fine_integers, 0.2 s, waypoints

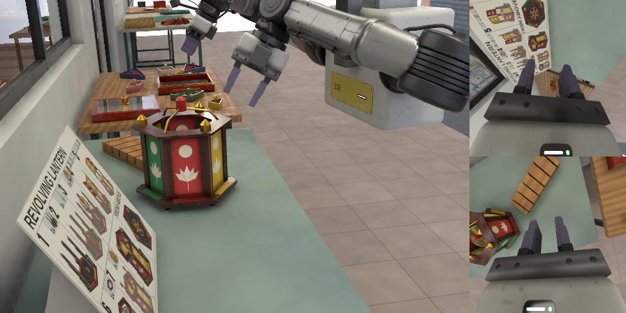R 416 -382 321, 49 -19 -85, -36 -93 0, 27. L 463 239 321, 52 1 -85, -78 40 -48, 43. Base. Camera 768 1149 548, -28 -90 -35, -95 31 -3
41642,-38191,32117,28824,-5362,8139,2695,46325,23860,32069,-14550,22139,-4025,4312,0,0,0

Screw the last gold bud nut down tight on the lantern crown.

done
